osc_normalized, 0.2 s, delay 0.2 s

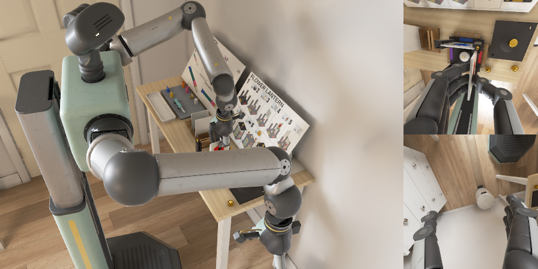R 413 -531 354, 0 0 -100, 0 100 0, 126, tips 0 -75 145, 23 74 147, 0 74 147, -23 74 147. L 463 72 185, -3 15 -99, 21 -97 -15, 0, tips 0 9 144, 23 -7 146, 0 -7 146, -23 -7 146. Base. Camera 135 -968 1209, 18 72 -67, 97 -24 0

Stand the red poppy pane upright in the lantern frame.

[0.000, 0.000, 0.000, 0.000, 0.000, 0.000, -1.00, 0.000, 0.000, 0.000, 0.000, 0.000, 0.000, 0.000, 0.000, 0.000, 0.000, 0.000, 0.000, 0.001, 0.002, -0.123, 0.000, 0.000, 0.000, 0.99, 0.000, 0.021, 0.018, 0.000, -0.012, 0.006, 0.000, -0.012, 0.006, 0.000, -0.011, 0.011, 0.000, 0.000, 0.000]
